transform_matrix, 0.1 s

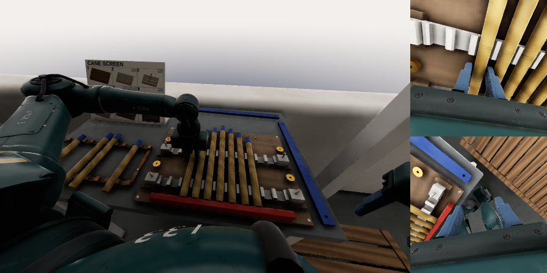R 304 -251 137, 0 1 -100, -41 -91 -1, 61. L 383 195 30, -1 0 -100, 25 -97 0, 27. Base. Head 22 42. Camera 107 31 425, 69 28 -67, 37 -93 0
right matrix: 0.910 -0.414 0.000 0.304 -0.414 -0.910 0.012 -0.251 -0.005 -0.011 -1.000 0.137; gripper: 0.061
left matrix: 0.968 0.251 -0.013 0.383 0.251 -0.968 -0.002 0.195 -0.014 -0.001 -1.000 0.030; gripper: 0.027
base: 0.000 0.000 0.000
head: 0.382 0.732

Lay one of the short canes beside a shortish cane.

right matrix: 0.910 -0.414 0.000 0.304 -0.414 -0.910 0.012 -0.251 -0.005 -0.011 -1.000 0.138
left matrix: 0.968 0.251 -0.013 0.383 0.251 -0.968 -0.002 0.195 -0.013 -0.001 -1.000 0.036
